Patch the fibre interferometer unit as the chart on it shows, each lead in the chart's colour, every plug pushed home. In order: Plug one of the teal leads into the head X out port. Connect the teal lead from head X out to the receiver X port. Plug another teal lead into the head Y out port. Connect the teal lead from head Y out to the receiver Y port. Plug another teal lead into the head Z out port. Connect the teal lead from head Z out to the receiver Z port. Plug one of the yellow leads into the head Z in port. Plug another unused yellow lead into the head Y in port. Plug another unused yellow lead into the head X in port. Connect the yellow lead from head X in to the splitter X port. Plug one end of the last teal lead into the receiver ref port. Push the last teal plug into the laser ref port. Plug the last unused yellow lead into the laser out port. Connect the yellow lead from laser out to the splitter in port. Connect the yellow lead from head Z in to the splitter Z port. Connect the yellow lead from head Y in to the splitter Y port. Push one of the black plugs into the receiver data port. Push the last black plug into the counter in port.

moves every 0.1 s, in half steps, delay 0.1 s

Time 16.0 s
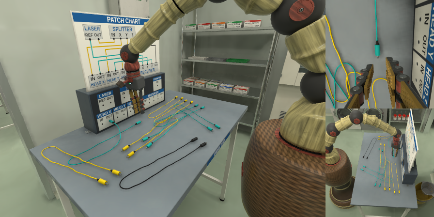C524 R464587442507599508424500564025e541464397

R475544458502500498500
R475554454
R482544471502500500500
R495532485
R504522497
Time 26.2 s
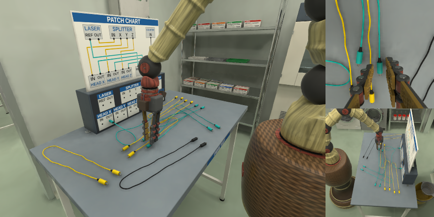C524 R481596391495600492583500444025e555451377

R507522503
R504508501
hold
hold
R504504501500500500475
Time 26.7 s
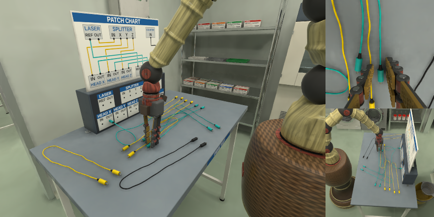C524 R481600392495600493583500444025e552453379

hold
hold
hold
hold
hold
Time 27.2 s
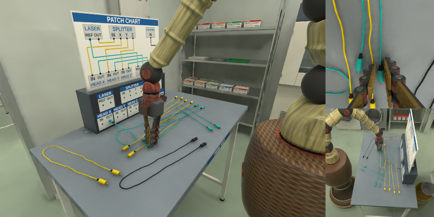C524 R481600392495600494583501444013e553453378

hold
hold
R506498499
R505476503498502498500
R498452511498510498500
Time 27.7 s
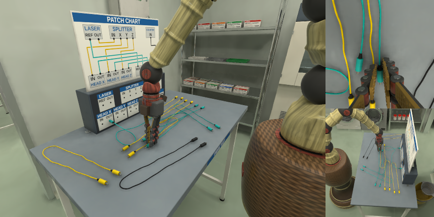C524 R481600392495600494583501444012e553453378

R487434529498532500500
R480438545498554500500
R473450558498570502500
R469464567498578502500
R465476570499582504500
